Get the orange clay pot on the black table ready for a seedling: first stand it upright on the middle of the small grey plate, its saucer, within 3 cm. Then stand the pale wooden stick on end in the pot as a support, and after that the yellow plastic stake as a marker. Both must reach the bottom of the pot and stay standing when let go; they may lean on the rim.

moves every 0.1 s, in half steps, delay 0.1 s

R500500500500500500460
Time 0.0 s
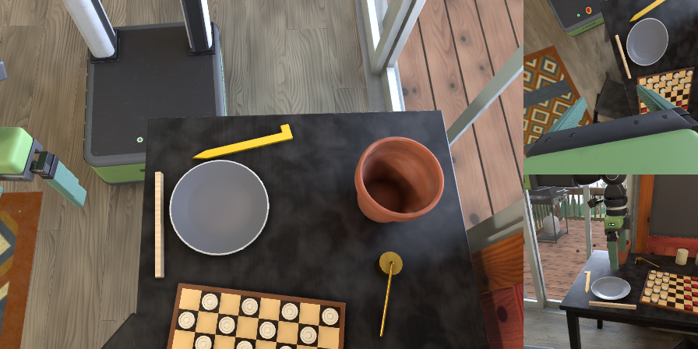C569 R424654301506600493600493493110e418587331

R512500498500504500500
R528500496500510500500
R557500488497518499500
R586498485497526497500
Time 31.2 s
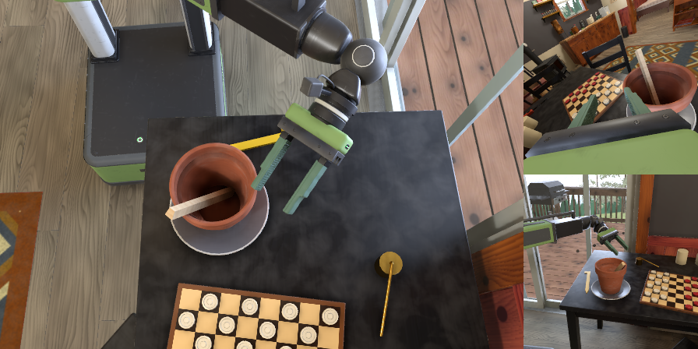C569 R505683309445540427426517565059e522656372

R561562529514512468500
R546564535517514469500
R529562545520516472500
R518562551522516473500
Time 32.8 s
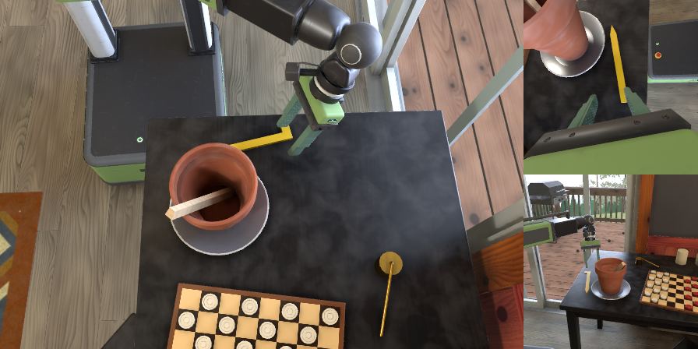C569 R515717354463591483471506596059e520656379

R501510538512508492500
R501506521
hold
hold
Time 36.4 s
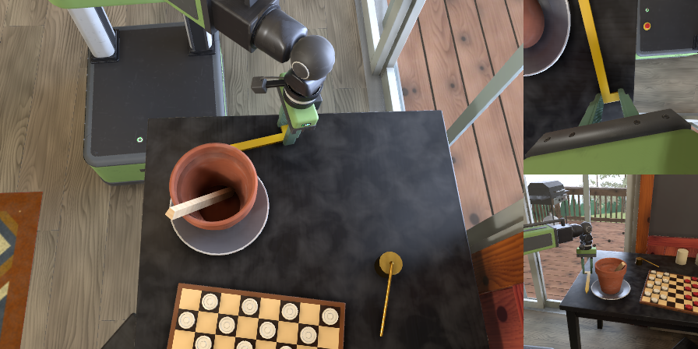C569 R515727361489599497475500597034e503661379

R500478500e500478500
R500464500e500464500
R500450500e502454499
R500438500e504446501
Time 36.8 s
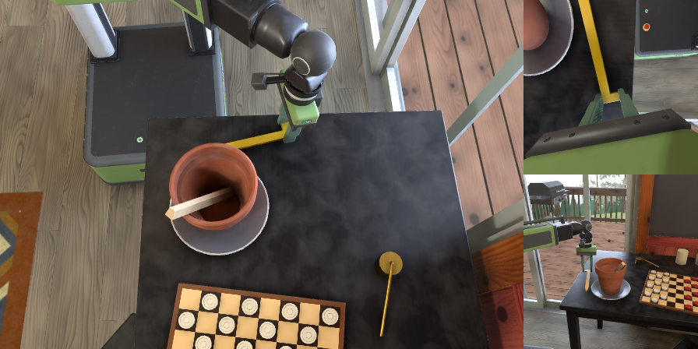C569 R515724361489599497475500597034e503658379

R500430500e504444501
R500428500e504444501
R500430500e502444499
R500430500e502444499
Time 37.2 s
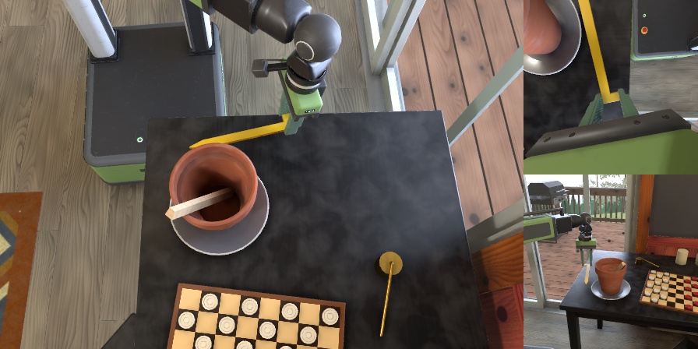C569 R515714361488599497475500597034e504648379

R500430500e502444499
R500432500e500444500
R500428500e502444499
R500430500e502444499
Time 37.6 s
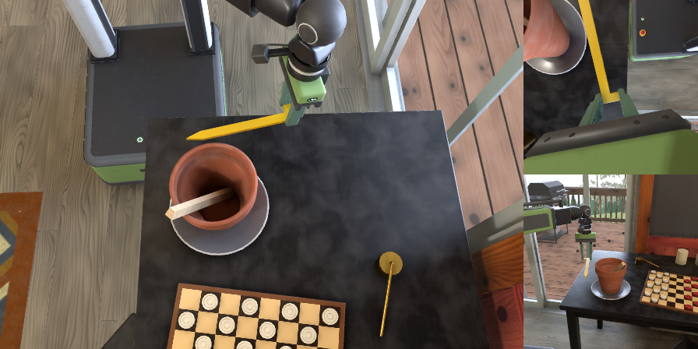C569 R515704361488599497475500597034e504638379

R500430500e502444499
R500430500e502444499
R499430498e500444500
R499430498e500444500
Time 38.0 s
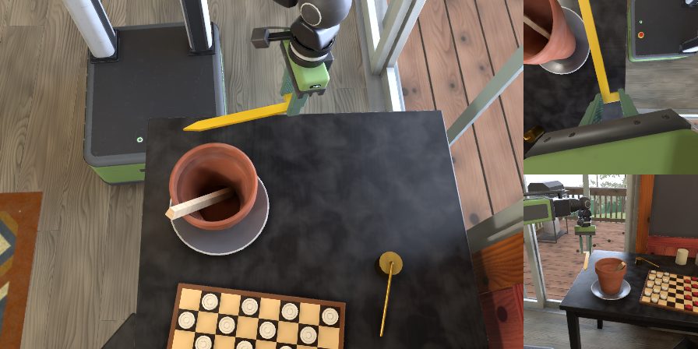C569 R515695361488599497475500597034e504628379

R499432498e500444500
R500434500e500444500
R500440500e498444501
R500452500e497452499
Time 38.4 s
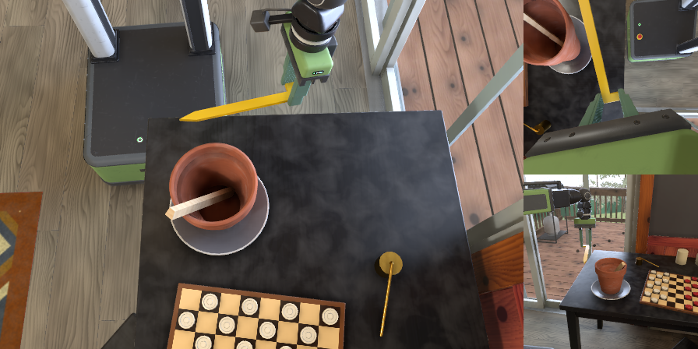C569 R515684361488599497475500597034e504618379

R500470500e497470499
hold
hold
hold
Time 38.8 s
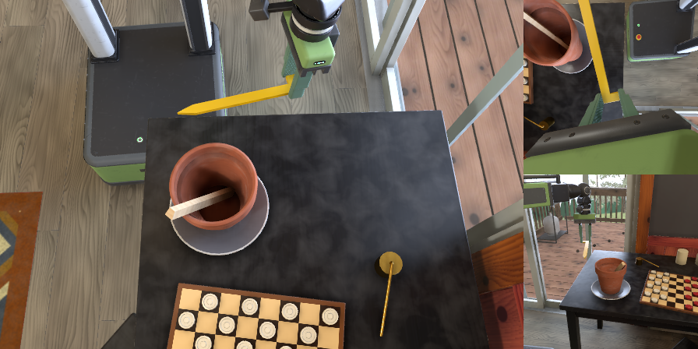C569 R515679361489599497475500597034e503612379

R498500488504498501500
R494500477509496501500
R495500461516492498500
R494498451522490496500
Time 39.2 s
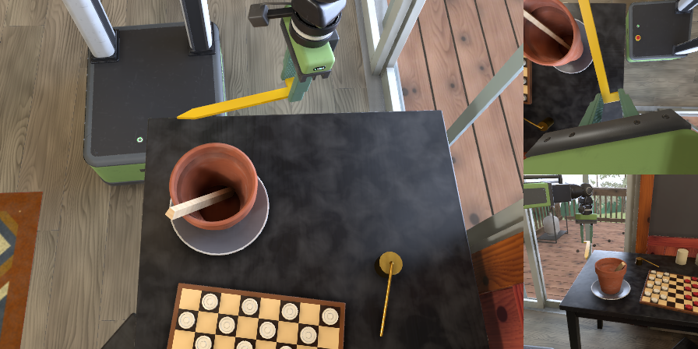C569 R515679359489599500474497596034e503612376

R495496444526486491500
R500494441528484484500
R505492443530484477500
R506488449531484472500
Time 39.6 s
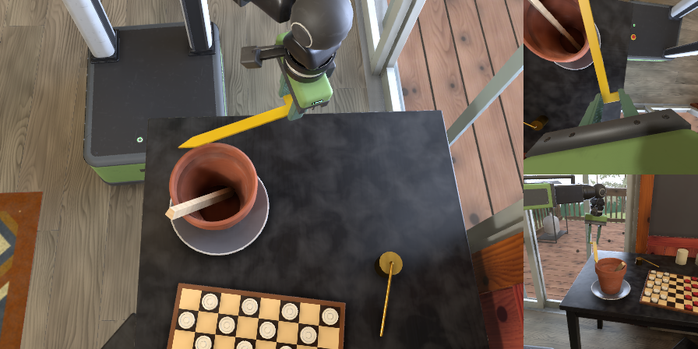C569 R514678350495599515465484592034e501612360

R499482460530484470500
R500476468529486467500
R502470476527488463500
R499466479525488462500
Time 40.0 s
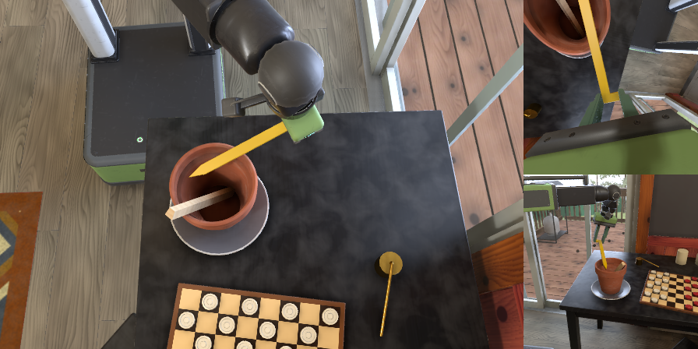C569 R514675343510594532454476585034e494612343

R497458484524490460500
R487454488522490460500
R482450485520492459500
R474446486517492458500
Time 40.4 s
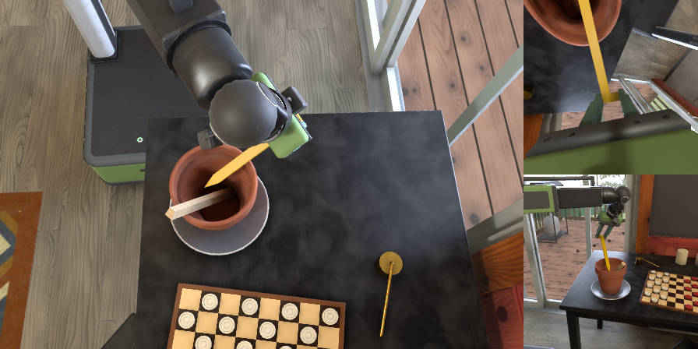C569 R514669340527585545444476579034e483612332

R467442480514494455500
R459442474509494454500
R451452464503498461500
R449460463499498466500
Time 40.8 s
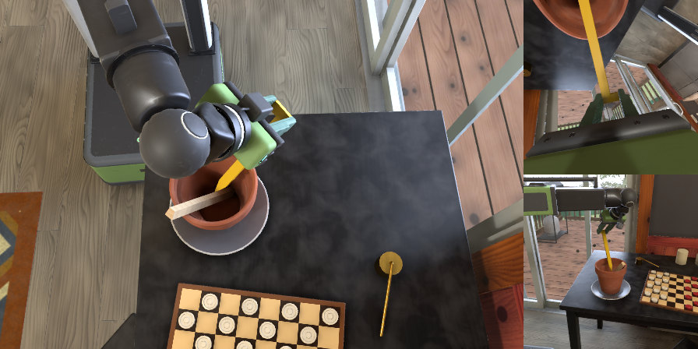C569 R508660337546572553436486575034e468612325

R455472467498500475500
R463482473496500482500
R476490479497502491500
R483496487
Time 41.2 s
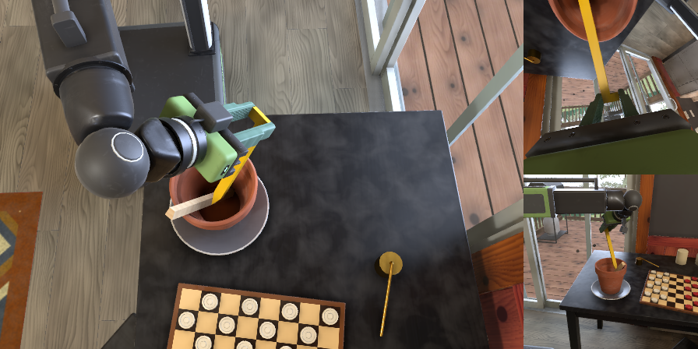C569 R500654331558563552434499575034e454612320

R492498494499500498500
hold
hold
hold
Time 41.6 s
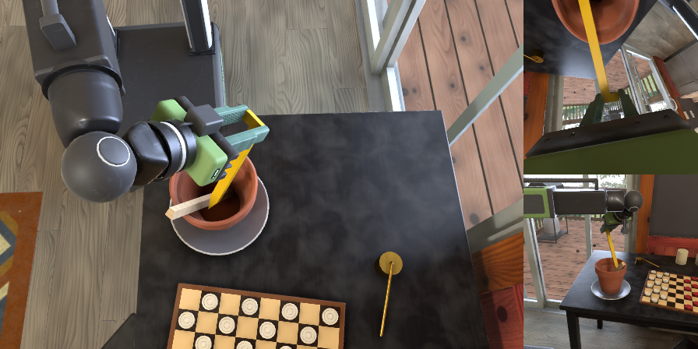C569 R498654330559563551434500575034e452612319

R500504500
R500514500e500514500
R500530500e500532500
R500548500e501544502
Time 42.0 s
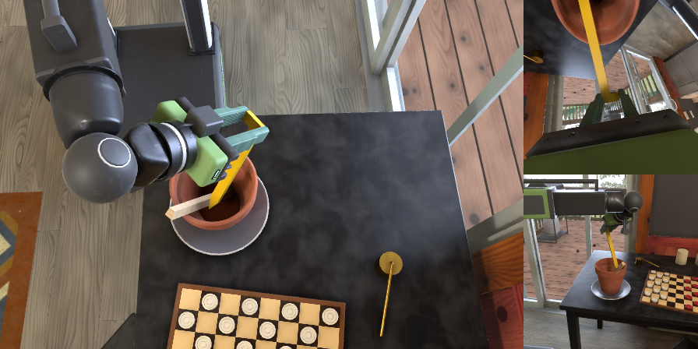C569 R498655330559563552434500575034e452613319

R500564500e504554505
R500570500e504556505
R500566500e503556503
R500564500e503556501
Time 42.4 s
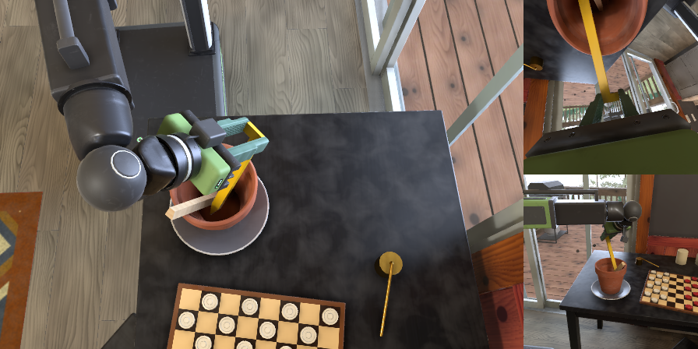C569 R498665330558564551434500575034e452621320

R500562500e501556502
R500562500e501556502
R500556500e499556498
R500542500e497550497
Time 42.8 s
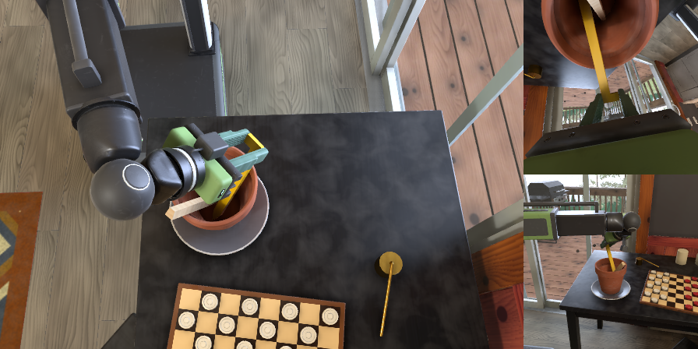C569 R498674330558564551434500575034e452631320

hold
hold
hold
R499500498500500500526
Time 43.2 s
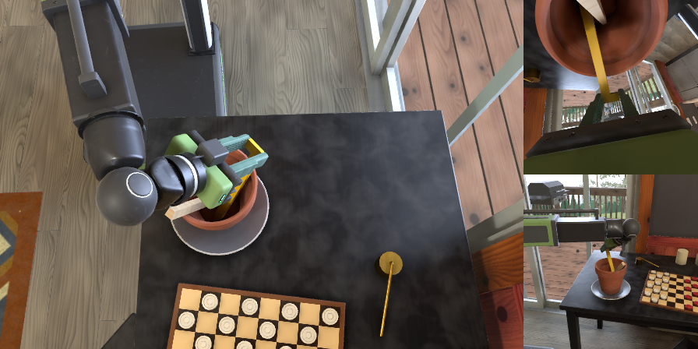C569 R498679330559563552434500575034e452637319

hold
hold
hold
hold
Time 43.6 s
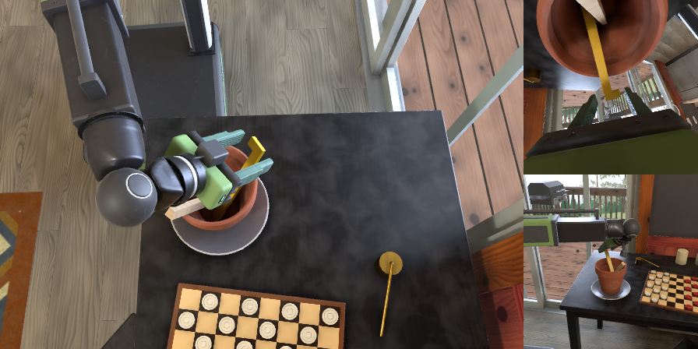C569 R498679330559563552434500575060e452637319

hold
R501500497
R501492497e500490500
R499476498e500474500
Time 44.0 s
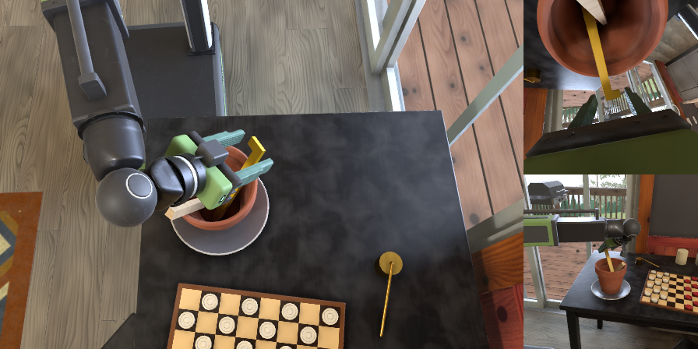C569 R498679330559563552434500575060e452637319

R500456500e498460501
R500438500e496448499
R500430500e495444498
R500434500e496444499
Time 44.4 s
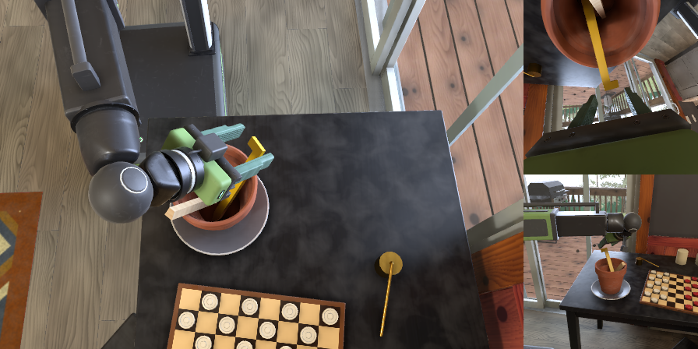C569 R498673330559562552434500575060e452632319

R500436500e498444501
R500438500e498444501
R500442500e501444502
R500454500e502448506
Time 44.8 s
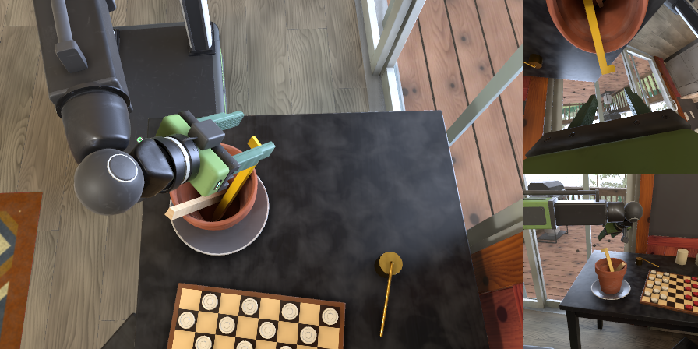C569 R498663330559561552434500575060e451622319

hold
hold
hold
hold
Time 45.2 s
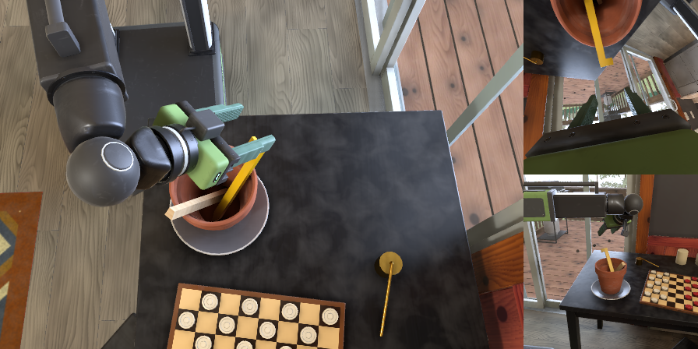C569 R498657330559563552434500575060e452615319

hold
hold
hold
hold
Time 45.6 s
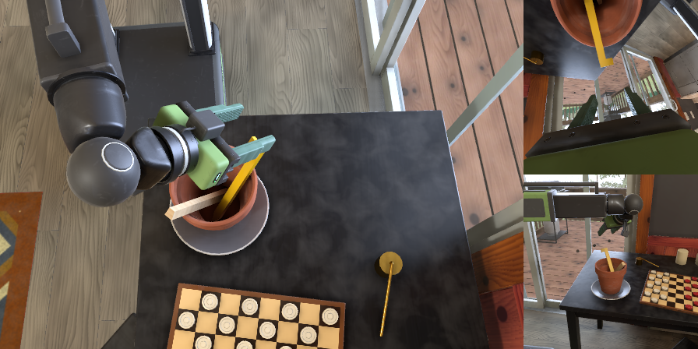C569 R498657330559563552434500575060e452615319

hold
hold
hold
hold
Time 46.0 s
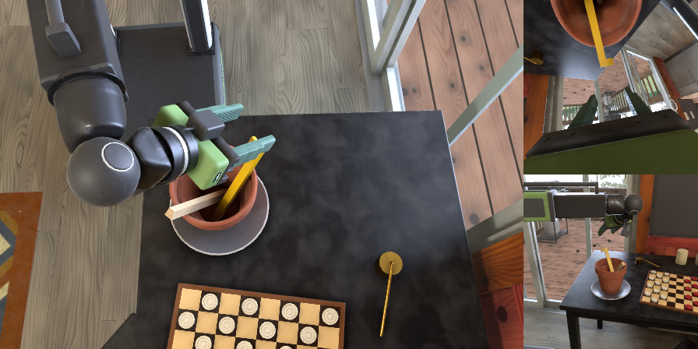C569 R498657330559563552434500575060e452615319

hold
hold
hold
hold
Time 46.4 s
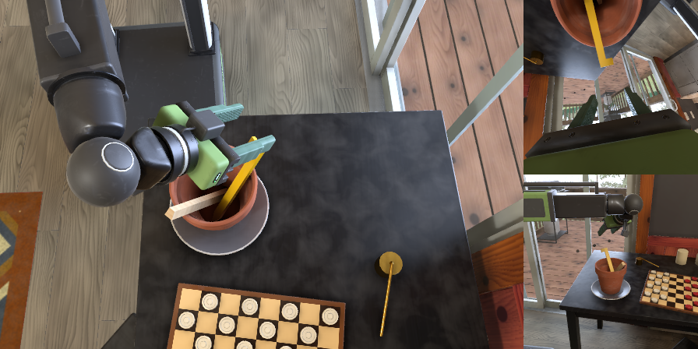C569 R498657330559563552434500575060e452615319

done
